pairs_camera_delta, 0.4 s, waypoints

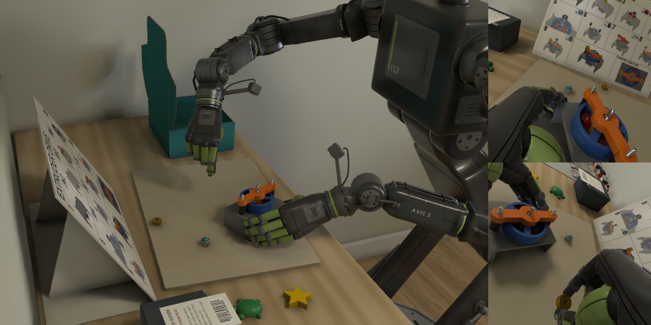R -76 13 1312, -4 88 47, -10 47 -88, 6, tips 16 31 124, 16 60 125, 6 45 63, -10 42 56, -22 42 51. L 49 113 1228, -65 17 74, 68 -32 66, 96, tips 15 15 121, 22 -112 121, 5 -111 124, -12 -106 122, -28 -104 103. Base. Camera 1529, 5 -88 -48

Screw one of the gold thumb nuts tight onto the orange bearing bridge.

R: position x=+24 y=-8 z=-19 rotation rx=+0.7 ry=-14.9 rz=-8.1 grip=-6 thumb thumb_x=+0 thumb_y=+10 thumb_z=-3 index index_x=+1 index_y=-9 index_z=-3 middle middle_x=+0 middle_y=+0 middle_z=+0 ring ring_x=+0 ring_y=+1 ring_z=-1 little little_x=+0 little_y=+0 little_z=+0 | L: position x=+0 y=+1 z=+0 rotation rx=+0.3 ry=+0.0 rz=-0.2 thumb thumb_x=-2 thumb_y=-11 thumb_z=+2 index index_x=-3 index_y=+12 index_z=+3 middle middle_x=+0 middle_y=+12 middle_z=+2 ring ring_x=+2 ring_y=+4 ring_z=+1 | base forward=+0 left=+0 turn_left=+0.0
